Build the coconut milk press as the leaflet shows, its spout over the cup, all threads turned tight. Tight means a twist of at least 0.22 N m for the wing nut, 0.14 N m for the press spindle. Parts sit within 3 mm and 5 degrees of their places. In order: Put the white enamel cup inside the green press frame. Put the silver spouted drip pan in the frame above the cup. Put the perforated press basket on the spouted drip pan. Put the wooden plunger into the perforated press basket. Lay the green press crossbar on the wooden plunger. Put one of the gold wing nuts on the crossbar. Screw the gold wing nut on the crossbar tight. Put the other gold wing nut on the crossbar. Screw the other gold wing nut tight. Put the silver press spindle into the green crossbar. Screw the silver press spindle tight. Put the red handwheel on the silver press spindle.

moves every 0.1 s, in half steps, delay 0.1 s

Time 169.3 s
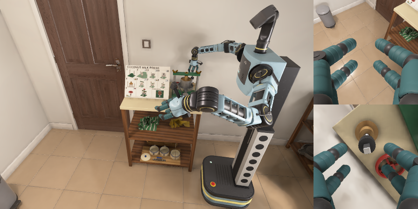C534 R587689671500600500435500424050t519467631i519533631m481533631r481467631e652613635 L501608398438556555567500575025t519520631i519479631m481479631r481520631e597613393

R500524497
R501536496
R503546497
R503550497t500505500i500495500m500495500r500505500
R504546499500498500500
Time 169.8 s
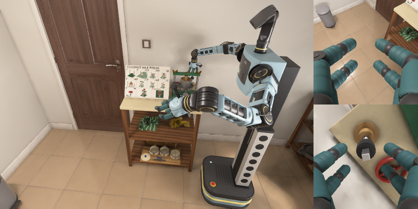C534 R587696671500600500435500424048t519468631i519532631m481532631r481468631e650617634 L501608398438556555567500575025t519520631i519479631m481479631r481520631e597613393

R503538500t500510500i500490500m500489500r500510500
R503528500t500512500i500488500m500488500r500512500
R501518499t500503499i500495499m500495499r500505499
Rt500510497i500484495m500484495r500516495
Rt500503499i500496499m500496499r500504499
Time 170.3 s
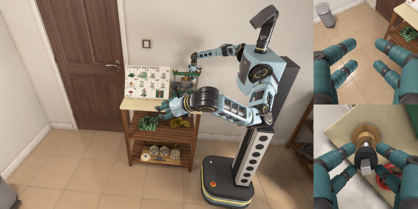C534 R587702671500600500436500423025t519479630i519520630m481520630r481480630e649621633 L501608398438556555567500575025t519520631i519479631m481479631r481520631e597613393

Rt500511497i500485495m500484495r500515495
Rt500510497i500486495m500485495r500514495
Rt500517493i500476488m500476488r500524488
Rt500517492i500475486m500476486r500524486
Ri500477487
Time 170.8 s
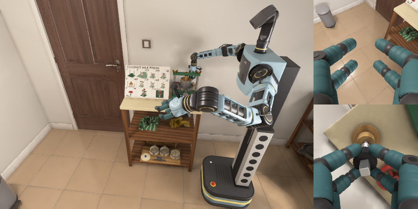C534 R587702671500600500436500424006t519488628i519511628m481509628r481489628e649621633 L501608398438556555567500575025t519520631i519479631m481479631r481520631e597613393

Rt499514493r500523487
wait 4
R503496497
hold
hold
hold
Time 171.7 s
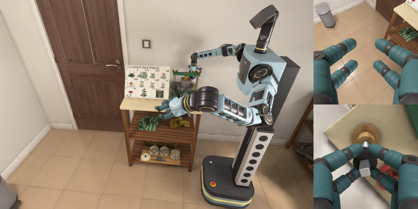C534 R587702670500600500436500424006t519489628i519511628m481509628r481489628e649620633 L501608398438556555567500575025t519520631i519479631m481479631r481520631e597613393

R501490499
R501482499
R500466500
R500452500
R497436497500494500500
R493426490500484500500
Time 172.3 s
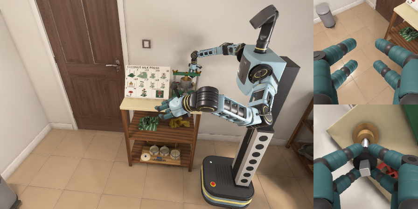C534 R587695671500600500436500423006t519489628i519511628m481509628r481489628e651617634 L501608398438556555567500575025t519520631i519479631m481479631r481520631e597613393

R483420480500468500500
R473416470499454501500
R464412462499442501500
R459412456500434500500
R456410451500428500500
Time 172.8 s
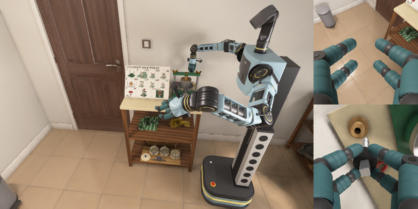C534 R581678665500600500464500407006t519489628i519511628m481509628r481489628e651612635 L501608398438556555567500575025t519520631i519479631m481479631r481520631e597613393

R454408449500426500500
R456404445500426500500
R457400444500426500500
R456396439500424500500
R457396438500426500500
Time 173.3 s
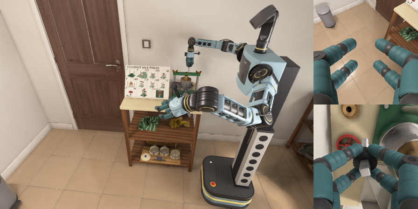C534 R571658653500600500517501401006t519489628i519511628m481509628r481489628e645613635 L501608398438556555567500575025t519520631i519479631m481479631r481520631e597613393

R459404437500426500500
R464414437500426500500
R473434437500424500500e459492493
R480454435499426499500e473482496
R490478434497426500500
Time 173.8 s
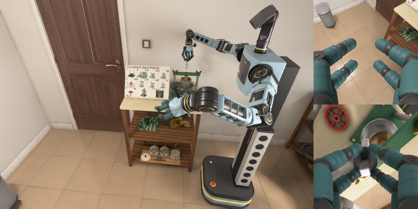C534 R564642640500600501565501424006t519489628i519511628m481509628r481489628e636612633 L500608398438556555567500575025t519520631i519479631m481479631r481520631e597613393

R495494434497428500500
R500504438499432501500
R501508445500440500500
R501506459500454500500
R501504470500468500500
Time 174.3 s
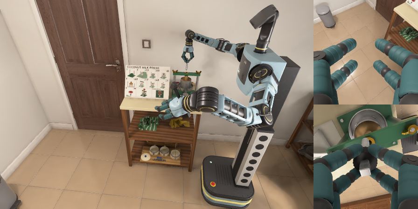C534 R563642628500600501592500462006t519489628i519511628m481509628r481489628e635612633 L501608398438556555567500575025t519520631i519479631m481479631r481520631e597613392

R501500484499482501500
hold
R504498499
hold
hold
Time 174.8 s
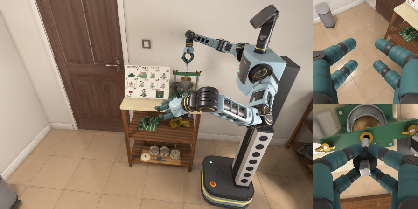C534 R563642626499600500595501469006t519489628i519511628m481509628r481489628e636612633 L501608398438556555567500575025t519520631i519479631m481479631r481520631e597613392

hold
hold
hold
R504500501
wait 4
R503500500
R503502500500502500500
R503506500501504499500
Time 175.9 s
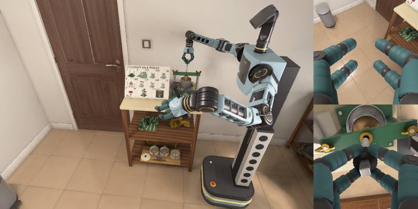C534 R563643626499600500595501469006t519489628i519511628m481509628r481489628e636612633 L501608398438556555567500575025t519520631i519479631m481479631r481520631e597613392

R503508497501506499500
R503510497
R504510499500504500500
R503510500
R503508500
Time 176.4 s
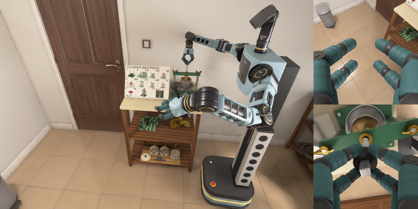C534 R563645626500600501594500466006t519489628i519511628m481509628r481489628e636612633 L501608398438556555567500575025t519520631i519479631m481479631r481520631e597613392

R503508500
R503506500
R503506500
R503504500500500500500
hold
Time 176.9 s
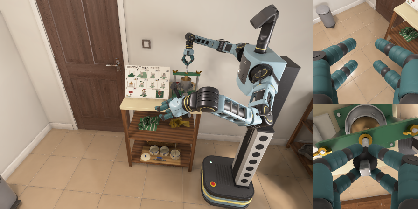C534 R563646625500600501594500466005t519489628i519511628m481509628r481490628e636613633 L501608398438556555567500575025t519520631i519479631m481479631r481520631e597613392

hold
R501502501500524500500
R501504501500550500500
R500504500500584500500
R500504500500608500500
R500504500500624500500
